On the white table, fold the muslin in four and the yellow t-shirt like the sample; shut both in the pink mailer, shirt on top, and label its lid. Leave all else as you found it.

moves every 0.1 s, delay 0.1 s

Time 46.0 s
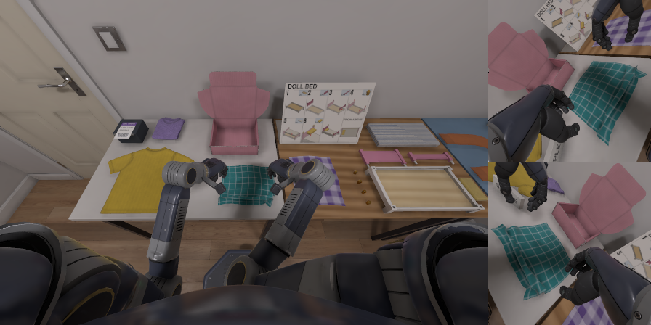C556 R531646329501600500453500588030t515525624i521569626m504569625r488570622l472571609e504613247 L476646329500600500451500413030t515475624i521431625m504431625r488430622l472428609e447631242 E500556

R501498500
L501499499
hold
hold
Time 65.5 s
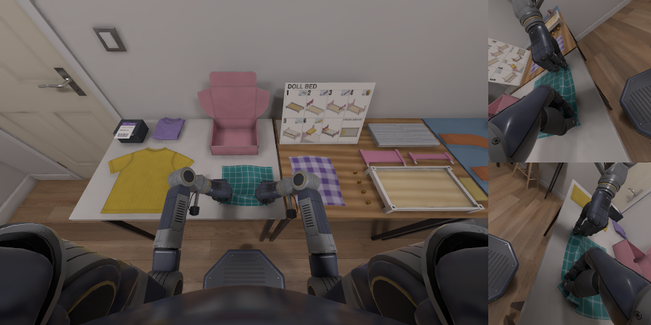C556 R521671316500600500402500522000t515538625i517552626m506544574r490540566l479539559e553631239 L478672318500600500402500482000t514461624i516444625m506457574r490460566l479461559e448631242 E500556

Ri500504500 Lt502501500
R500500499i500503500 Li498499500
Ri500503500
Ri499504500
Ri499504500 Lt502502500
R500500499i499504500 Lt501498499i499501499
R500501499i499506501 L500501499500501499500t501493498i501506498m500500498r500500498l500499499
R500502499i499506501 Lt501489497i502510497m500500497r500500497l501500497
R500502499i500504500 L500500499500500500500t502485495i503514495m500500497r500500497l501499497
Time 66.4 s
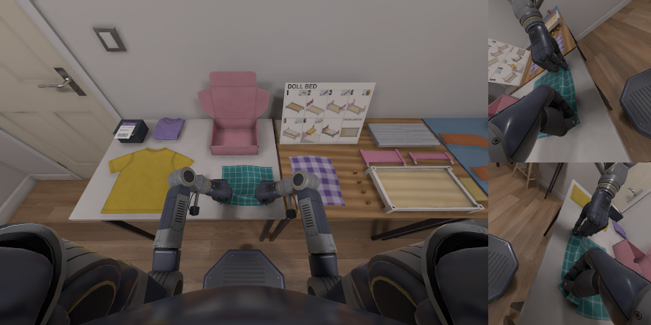C556 R520671316500600500402500522000t515538625i516552626m506544574r490540566l479539559e553631238 L478672318500600500402500482000t515460623i516445624m506457574r490460565l478461559e448631242 E500556

R500502499i500503500 Li502511495m500500497r500500497
Ri500503500 Lt501490496i501509496m500500497r500500497l501500498
Ri499504500 L500501499t501493498i500507498m500500497r500500497l500500498
R500501499i499504500 Lt501495498i500505498m500500497r500500497l500500498
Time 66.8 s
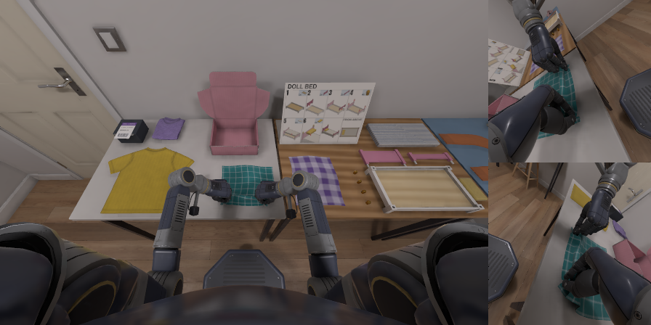C556 R520671316500600500402500522000t515538625i517552626m506544574r490540566l479539559e553631239 L478672318500600500402500482000t515457623i517447624m507457569r490460561l479460555e448631242 E500556

R501501497i499504500 L500501497t501496499i500504499m500500497r500499497l500500498
R501501494i499504500 L499501494t501497499i501503499m500500497l500499498
R501501492t501499500i500504500 L499501491t501499500i500501500m500499498r500498499
R501501491i499504500 L499501491t501500500i500501500m500499500r499499501l500499501
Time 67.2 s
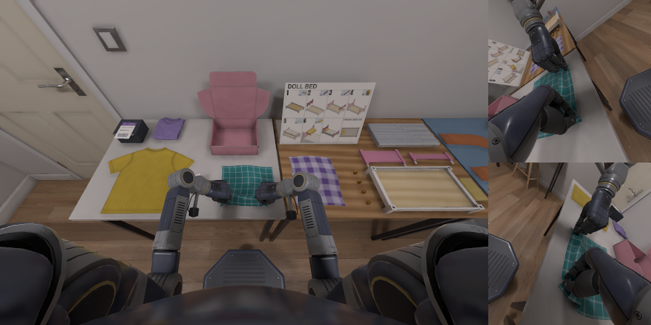C556 R521671314500600500403500522000t514538624i516552626m506544574r490540566l479539559e553631237 L478672316500600500402500482000t515458623i517446625m507456565r490459558l479460553e447631240 E500556

R502502491i499504500 L500501491i499500500m500500503r499500502l500500502
R502502492t501499500i499504500 L500501491t501500500m500501504r500501503l500501503
R502502492i499505500 L500501492t501500500i500499500m500501504r500501503
R502502491i499506499 L499501492t501501500r500500503l501501502
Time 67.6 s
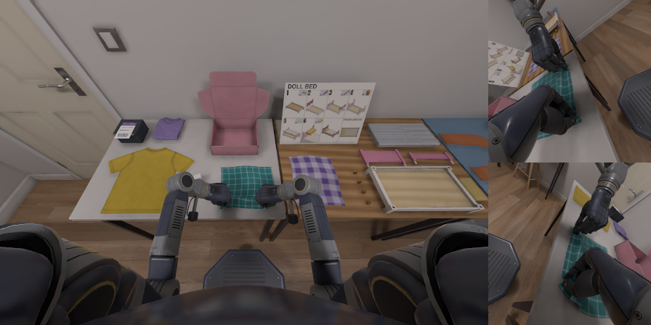C556 R521672312500600501402500522000t514539624i516552626m506544574r490540566l479539559e554630235 L478672313500600500402500482000t514458624i516446625m507457568r490459561l478460555e446631237 E500556

R502502491t502498500 L499502491m500500502l501500502
R502503491t501499500i500507498 L499502491m500500502r500500502
R502502491i499506499 L500501491t501499500i500502500l500500501
R501502491t500503499i500499499 L500501491t501497499i501503499m500500499r500500499l500500499
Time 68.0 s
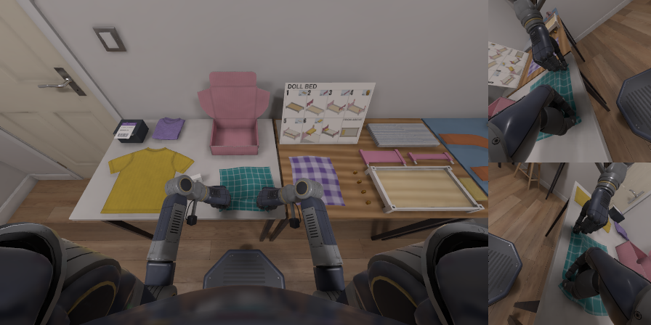C556 R522672309500600500403500522000t515538624i516558624m506544574r490540566l479539559e554630231 L478672310500600500402500482000t515459623i516445625m507457571r490459563l479460557e445630235 E500556

R501502492t501510497i502488497m500500497r500500497l500500498 L499501491t501496499m500500498r500500498l500500498
R502501492t502517493i503480494 L499501491t501498500m500500497r500499497
R502501492t503517493i503482493m500500497r500500497l501500497 L500501491i500501500r500500499
R501501492m500500497r500500497 L500501492
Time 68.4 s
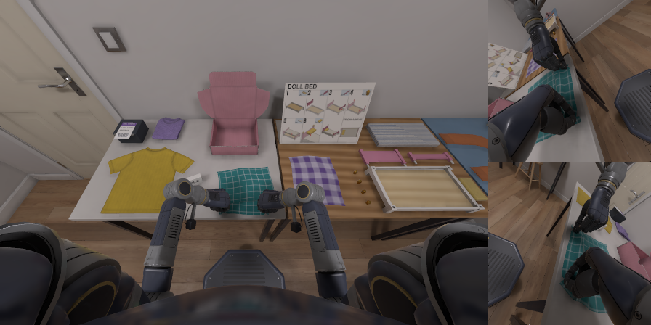C556 R522672306500600500402500522000t514543622i517552623m506544571r490540564l479539558e555629228 L477672307500600500402500482000t515458623i517446625m507457569r490459561l478460556e444630231 E500556

R501501494t503515494m500500497r500500497l501501498 L500501494t501499500
Rt503514494i501486493m500500497r500500497l500500498 Lt501500500i500501500m500500501
Rt503512495i500487494m500500497r500500497l500500498 Lr500500501l500500501
Rt502511495i498489495m500500497l500500498 Li499500500m500500502
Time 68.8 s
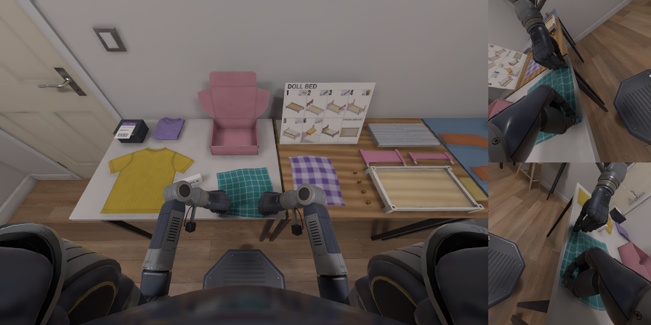C556 R523672304500600500403500522000t515544622i522551623m506544568r490540560l479540555e555629227 L478672306500600500402500482000t515458624i517446625m507457569r490459561l478460555e444629230 E500556

Ri497490496m500500497r500501497l500501498 Lt501500500r500500502l501500502
R500501499t503510496m500500497l500501498 Li500499500m500500502
Rt504510496i501490496m500501498
Rt504509497i501491497r500501499l500501499 Lm500500502r500500501
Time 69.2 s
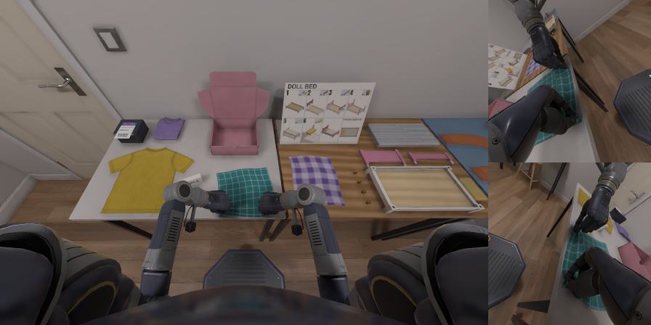C556 R523672304500600500402500522000t512543622i517551623m507544564r490541557l479541552e555629227 L478672306500600500402500482000t515458624i516446625m507457571r490459563l479460557e444629230 E500556

R500500500t504509497i501492497 L499500499t501501500l500500501
R500498500t504503499i501497499m500500502r500500502l500500502 L499498499t501502500i500499500r500500501
R500494500t503493501i499507501m500499504r500499506l500499503 L500494499t500507501i499495501m499500502r500500502l500500501
R500489500t503489502i499511502m500499506l501498507 L500489500t500508501i499494501l500500501
R500485501t502489502i498511502 L499485501t500508500i499493500
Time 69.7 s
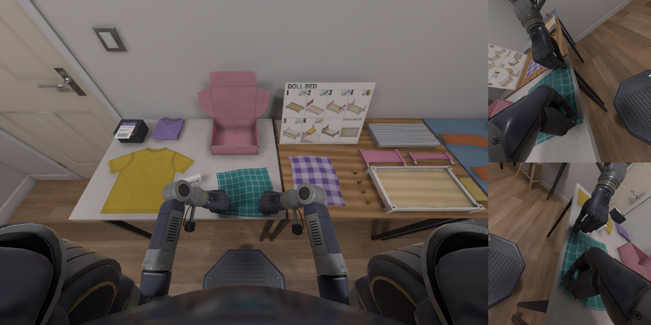C556 R523670304500600500402500522000t514539623i517555624m507544566r491541561l478540554e555629227 L477670305500600500402500482000t515463624i516442626m506457574r490459565l479460559e444629229 E500556

R500483503t500491501i498508501r500500502 L498484503t500507500i499494500
R501484505499499501500t500494500i499506500m500500502r500500502l500500502 L498484504
R501485506t500495500i500505500m500500502 L497485506t500506500i500494500
R500486508500500500500t500496500i500504500m500500502r500500502 L497487507t500505500i500494500
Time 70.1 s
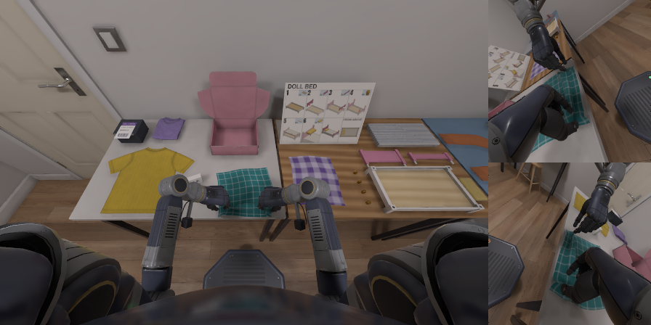C556 R523663306499600499402500521012t515528624i515565626m507544570r491540564l479539559e554630230 L477663307500600500402500482009t515471624i515436626m506457574r490459566l479460559e445630232 E500556

R500487509t500495500i500504500m500500502 L497488508t500505500i500494500
R500488509t500495500i500505500m500500502 L498488509t500504500i499495500
R500489511t500495500i500505500 L498489510t500505500i499495500
R501490512t500495500i500505500m500500502 L498490512t500505500i500495500
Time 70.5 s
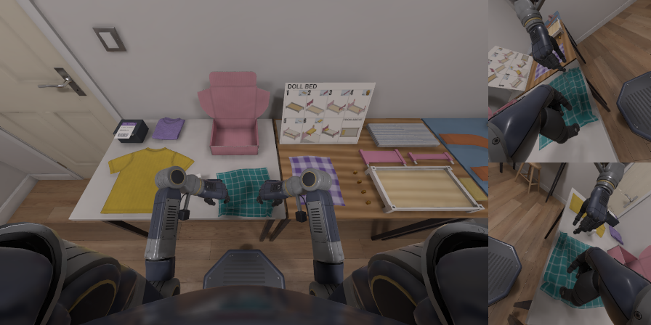C556 R523658310500600500402500521020t515522624i515571626m507544573r491540565l479539560e553631236 L475658311500600500402500482019t515476624i515429626m506457574r490459566l479460559e447631238 E500556

R501490514t500496500i500504500 L498490513t500505500i500496500
R500491515t500495500i500505500 L498491514t500505500i500496500
R500492515 L498492514t500504500i500496500
R501494514t501496500i500503500 L498494513t500504500i500496500
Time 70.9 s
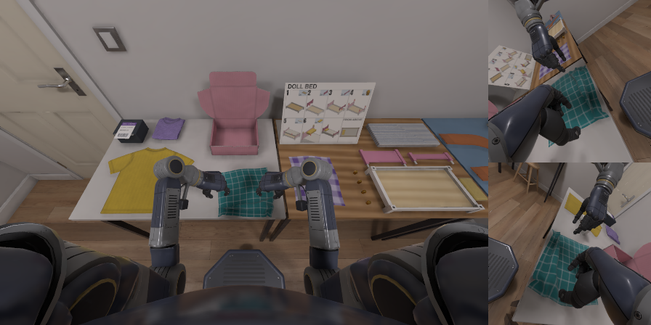C556 R523654317500600500402500521028t515517624i515577626m507544575r491540566l479539560e551631244 L474654317500600500402500482027t515482624i515424626m506457574r490459566l479460559e449631245 E500556

R501496510 L499496509
R500498505t500499500 L499497505
hold
R500499500 L500499500
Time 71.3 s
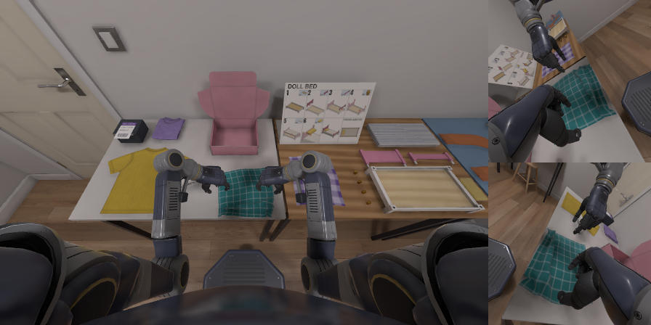C556 R523653320500600499402500521032t515514624i515579626m507544575r491540566l479539560e550631249 L474652321500600500402500482032t515485624i515421626m506457574r490459566l479460559e450631251 E500556

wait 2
R500500499
L500500499t500505501i501494501m500499508r500501502l500501501
Lt500514501i503487501m499494526r500502518l501503511
Lt500521499i505478499m498462546r497481546l500495533
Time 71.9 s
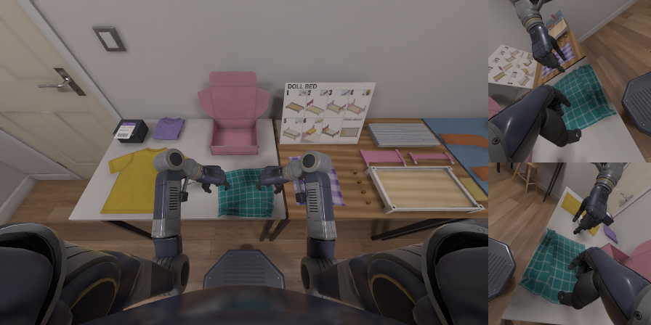C556 R523653321500600500402500521032t515514624i515579626m507544575r491540566l479539560e550631249 L474652321500600500402500482034t515487625i515419626m506457576r490460566l479461559e450631251 E500556

Lt501521498i505480498m497440540r496444552l496466546
Lm499454521r496439534l491437531
Lm502474503r500454508l492445509
Lm501489500r502483498l499474496
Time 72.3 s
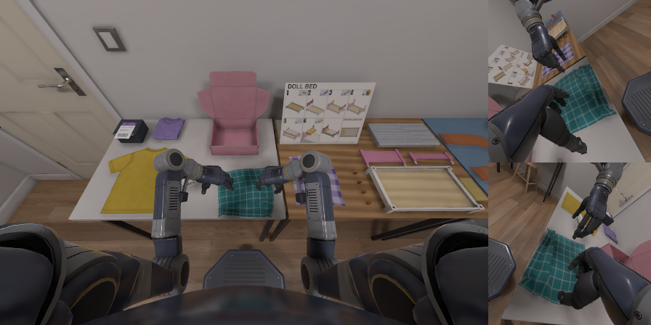C556 R523653321500600500402500521032t515514624i515579626m507544575r491540566l479539560e550631249 L474652321500600500402500482096t515511623i521395625m503405626r486413624l475428609e450631251 E500556

Lr501492498l501490495
Lm500496500
hold
Rt500497501i500504501m499500504r500500501 Ll500499500
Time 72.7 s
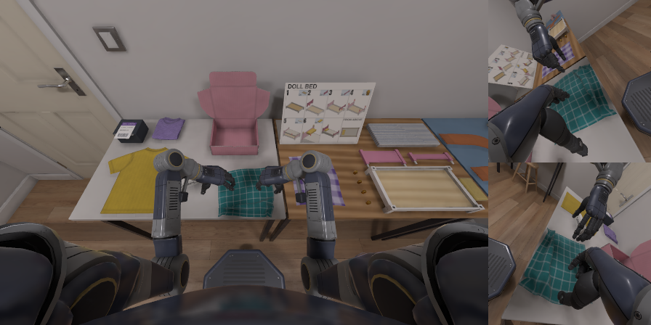C556 R523653321500600500402500521032t515514624i515579626m507544575r491540566l479539560e550631249 L474652321500600500402500482096t515512623i521396625m504394626r487394621l473398603e450631251 E500556

Rt500489501i502513501m499501520r499499514l500499504
Rt500480500i504518500m498528543r498510540l501500525 Ll500499500
Rt500478498i505521497m498554543r497545553l497523545
Rm499552526r498564538l492558538
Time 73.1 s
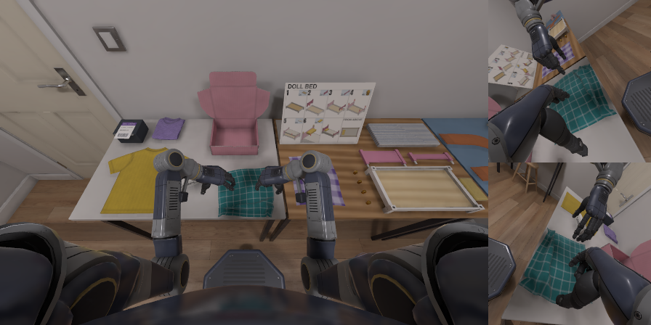C556 R523653321500600500402500521051t515503625i517592627m505547599r490539584l480537568e550631249 L474652321500600500402500482096t515512623i521396625m504393626r487393621l472397603e450631251 E500556

Rt500492498m500536507r499554514l492561516
Rm500516500r500522500l496537498
Ri501501500r500509498l500513495
Rr500504499l501506497
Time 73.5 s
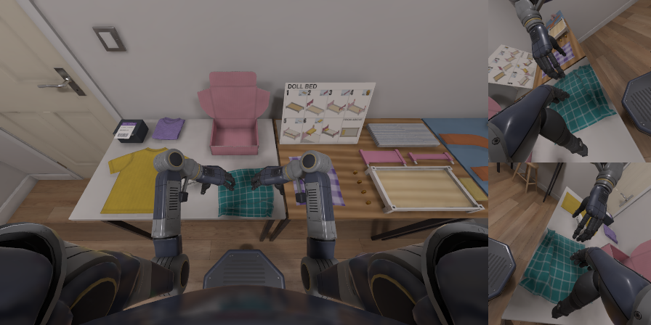C556 R523653321500600500402500521096t515488623i520605624m504604626r487603622l471598605e550631249 L474652321500600500402500482096t515512623i521396625m504393626r487393621l472397603e450631251 E500556

Rm500501500l501504498
Rl500502499
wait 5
R500499501t500501500 L500499500t500499500m500501499
R499499503t500502501i500498501m500498500r500498500l500499500 L500500502t500498501i499500500m500502500r500502500l499500500
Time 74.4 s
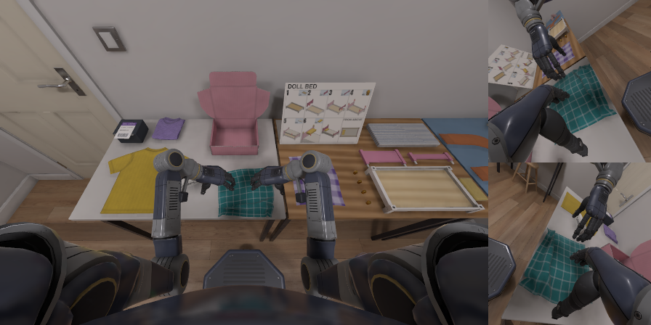C556 R523653321500600500402500521096t515487623i521606624m504606625r487607621l472604602e550631249 L474652321500600500402500482096t515512623i521396625m504393626r487393621l472397603e450631251 E500556

R499500505500499500500 L501500505i499500500
R498500508500498500500t500503501i500496501m500496500r500496500l500498501 L501500508t499497501i500502501m500504500r500504500l500501501
R497500512500498500500l500497502 L501500510m500503500
R497500514500497500500t500504501i500496500m500496500r500496500l500499501 L501499512t500495501i501503501m500503500r500504500l500502501
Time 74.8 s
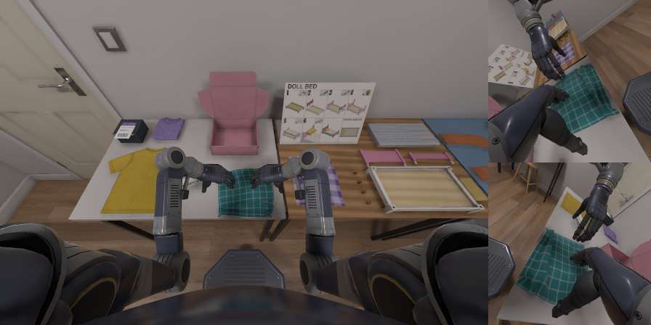C556 R523653323500600499402500520096t515490624i521603625m504604625r487604622l472603603e550631252 L474653324500600500402500482096t515510624i520397625m504396625r487396621l472399604e451631253 E500556

R497500515500497500500t500507502i500497501m500499501l500498501 L501500513t500495501i500501500m500501500
R497500516501497500500t500504500i500496500m500497500r500497500l500501500 L501500514t500487502i500505501m500503500r500504500l500503502
R497500516501496500500t500506501i500496501m500498500r500497500l500497502 L501500514t500497500i500504500m500505500r500504500l500501501
R497500516500496500500t500515502i500492501m500495500r500495500l500495502 L502501513500500499500t500499499m500505500r500506500l500503501
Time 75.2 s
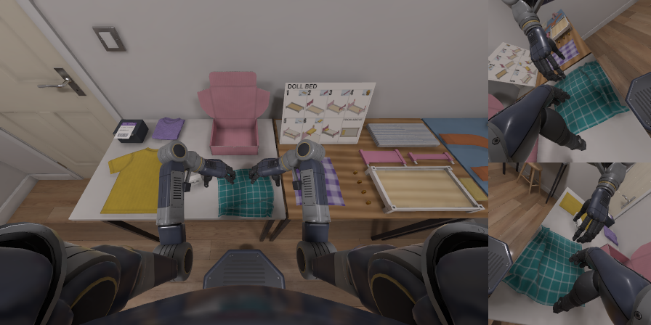C556 R521653330500600499401500516089t515496625i521599626m504601626r487600621l472601604e549629260 L475653330500600500402500483088t515503625i521400626m504399625r487400621l472401605e452630259 E500556

R497500515500497500500t500502499i500498499m500495500l500496502 L502501512t500501499i500502499m500505500l500503502
R498500514501497500500t500505500i500497500m500498500r500496500l500497501 L501501512t500498499i500503499m500505500r500505500l500501501
R498501513501497500500t500493498i500502499m500498500r500497500l501497501 L501501512501501500500t500496500i500503500m500505500l500504502
R498501513500497500500t500500499i500496500m500495500r500495500l501499500 L501501511t500496500i500505500m500505500r500505500l501506502
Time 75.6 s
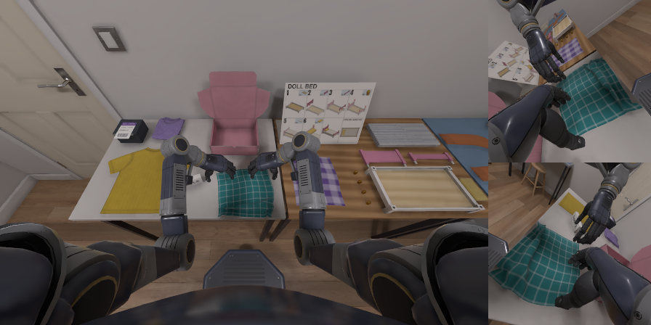C556 R520653337500600500401500510076t515503625i521593626m504595625r488595621l472596606e548627267 L475653335501600499402501483079t515500625i521405625m504406625r487407621l472404606e453628264 E500556

R498501513500496500500i500497500l500497502 L501502510t500495500i500505500m500505500
R498501512501496500500t500503500i500496500m500495500r500495500l500495502 L500502510i500504500m500505500r500505500l500504501
R498501511501497500500t500504500i500496500m500495500r500496500 L500502510501500499500t500496500i500505500m500504500l500503501
R499502511500497500500t500504500m500495500r500495500l500494501 L500502510t500496500i500503500m500501500r500505500l500505500
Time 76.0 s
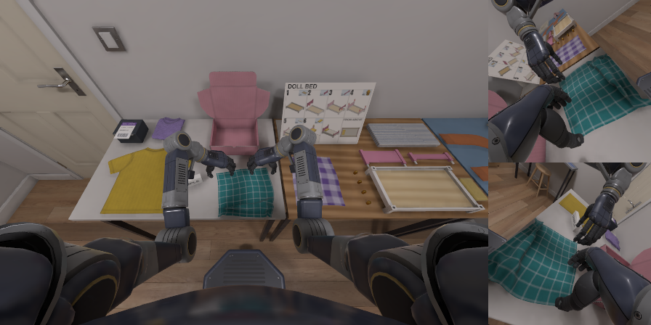C556 R519654343500600500400500505072t515503625i521590626m504590625r488590621l472592608e547625274 L476655341501600500401501484068t515495624i521411625m504412625r488412621l473410609e453627268 E500556

R500502511500497500500i500496500m500495500 L500502509t500484499i500509500m500504499l500504500
R500502511501497500500t500504500i500496500m500495500r500495500l500496500 L501503508t500496500i500505500m500505500r500505500l500504500
R500503510501497500500t500504500i500496500m500496500 L501505508t500498500i500504500m500505500
R500504509500497500500t500504500i500496500m500495500r500496500l500496500 L500507508500500500500t500495500i500503500m500502500r500504500l500503500
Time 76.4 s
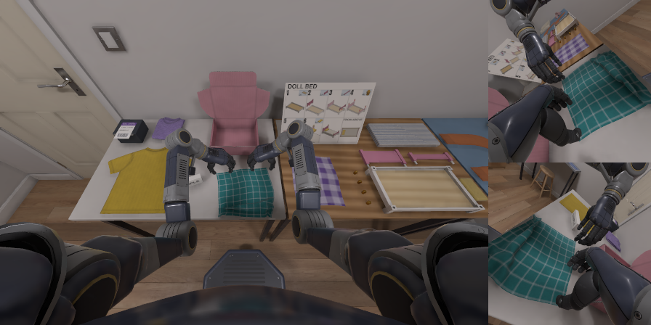C556 R519655348500600500400500500062t515507625i521585626m504584625r488584621l472585609e547622279 L476656345502600500401502484051t515484624i521419625m504417625r488417621l473416609e454626271 E500556

R500507509500496501500t500504500i500496500r500497500 L500509508t501485498i500508499m500503499
R500509510500496501500t500504500i500495500m500496500r500496500l500496500 L500511507t500499500i500501500m500501500r500503500l500504500
R500512509500497501500t500504500m500497500 L500512505t500495499i500505499m500505500
R500514506501497501500t500504500i500497500m500497500r500497500l500498500 L500512503t499506501i500500501m500503501r500502500
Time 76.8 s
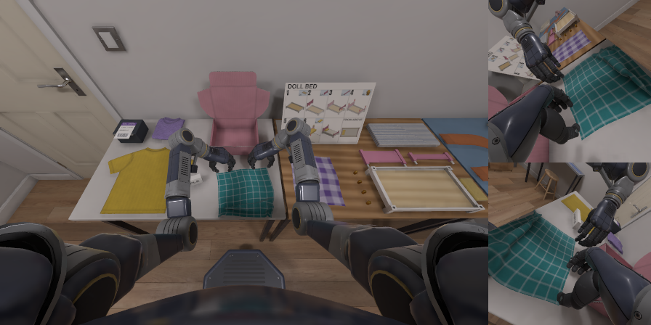C556 R519659353499600499400499494052t515512625i521580626m504579625r488580621l472581609e547619284 L476660349502600500401502484039t516476624i521424625m504420625r488421621l473419609e454625274 E500556

R500514503501498501500i500497500m500499500 L500512501
R500513500500499501500t500510499i500493499m500497499 L500512499
R500513499t500502500i500498500m500499500 L500511499
R500512499i500502500m500501500 L500511499
